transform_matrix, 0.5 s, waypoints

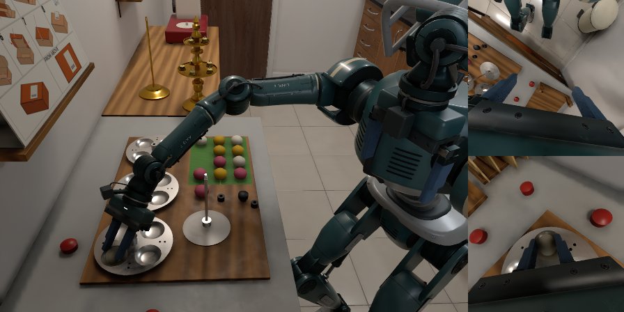R 732 -173 42, 59 34 -74, 50 -87 0, 35. L 308 170 391, 0 0 -100, 0 100 0, 110. Base. Camera 740 453 729, -37 -72 -58, -90 44 3
right matrix: 0.639 0.499 0.586 0.732 0.369 -0.866 0.337 -0.173 0.676 0.001 -0.737 0.042; gripper: 0.035
left matrix: -1.000 0.000 -0.001 0.308 0.000 1.000 0.000 0.170 0.001 0.000 -1.000 0.391; gripper: 0.110
base: 0.000 0.000 0.000

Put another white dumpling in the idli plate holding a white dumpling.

right matrix: 0.640 0.500 0.584 0.731 0.370 -0.866 0.336 -0.173 0.674 0.001 -0.739 0.048; gripper: 0.052
left matrix: -1.000 0.000 -0.001 0.309 0.000 1.000 0.000 0.170 0.001 0.000 -1.000 0.391
